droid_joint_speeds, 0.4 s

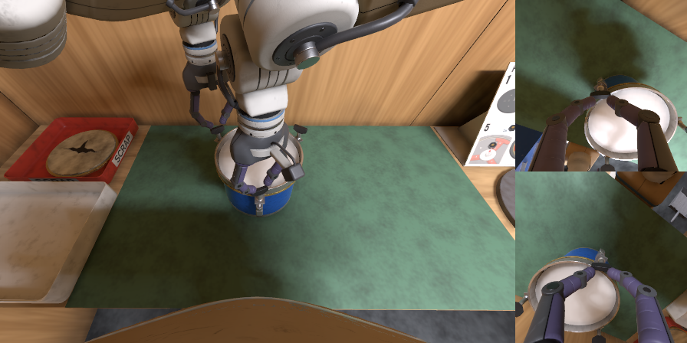R joints 134 -10 -109 98 -57 37 81, 310 -4 202, 0 -1 -100, -50 87 -1, 17, tips 0 -17 146, 0 17 147. L joints 120 -13 -134 46 -72 54 -95, 492 102 202, 0 0 -100, 47 -88 0, 16, tips 0 16 146, 0 -16 146. Torso joints 467. Base. Head 0 53. Camera 99 0 527, 59 0 -80, 0 -100 0

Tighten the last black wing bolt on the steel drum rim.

[0.21, -0.05, -0.26, 0.06, 0.43, 0.11, -1.80, 0.86, 0.000, 0.000, 0.000, 0.000, 0.000, 0.000, 0.01, 0.01, -0.03, 0.03, 0.05, 0.03, 2.08, 0.87, 0.000, 0.000, 0.000, 0.000, 0.000, 0.000, 0.000, 0.000, 0.000, 0.000, 0.00, 0.00]
